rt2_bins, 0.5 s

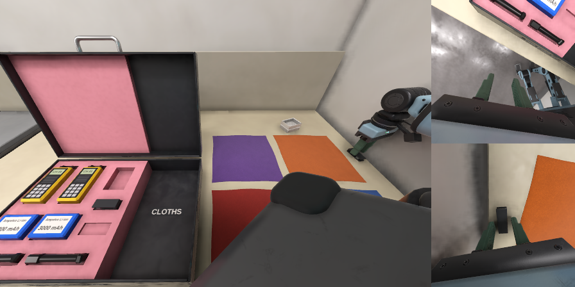R 146 -739 30, -2 -1 -100, 38 93 -2, 35. L 379 288 164, 1 0 -100, -42 -91 0, 40. Base. Head -40 42. Camera 201 -54 426, 57 -48 -67, -64 -77 0

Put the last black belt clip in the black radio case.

0 128 128 122 128 128 128 174 128 128 128 128 128 128 163 128 128 128 128 128
